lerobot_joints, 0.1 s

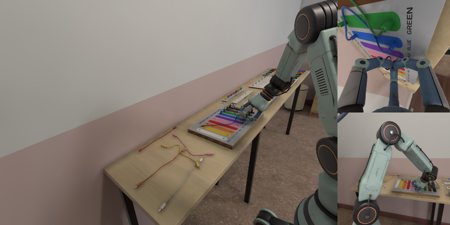R joints 54 13 120 63 59 119, 362 -232 49, 52 36 -77, -75 63 -21, 4, tips 0 -11 133, 6 4 132, -10 6 133. Torso joints 87. Base. Camera 53 584 495, 66 -62 -42, -72 -69 -9
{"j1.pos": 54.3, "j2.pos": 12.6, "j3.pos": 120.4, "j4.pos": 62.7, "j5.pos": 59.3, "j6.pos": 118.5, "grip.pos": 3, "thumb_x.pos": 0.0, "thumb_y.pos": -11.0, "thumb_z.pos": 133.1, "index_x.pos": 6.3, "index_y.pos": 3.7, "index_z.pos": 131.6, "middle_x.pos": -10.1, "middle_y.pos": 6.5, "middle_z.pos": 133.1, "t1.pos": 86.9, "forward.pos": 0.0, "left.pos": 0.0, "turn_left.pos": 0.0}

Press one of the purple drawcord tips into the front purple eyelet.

{"j1.pos": 54.3, "j2.pos": 12.6, "j3.pos": 120.4, "j4.pos": 62.7, "j5.pos": 59.3, "j6.pos": 118.5, "grip.pos": 0, "thumb_x.pos": 0.0, "thumb_y.pos": -3.9, "thumb_z.pos": 127.3, "index_x.pos": 5.9, "index_y.pos": 2.8, "index_z.pos": 132.0, "middle_x.pos": -3.1, "middle_y.pos": -1.6, "middle_z.pos": 126.1, "t1.pos": 86.9, "forward.pos": -0.1, "left.pos": 0.1, "turn_left.pos": 0.0}
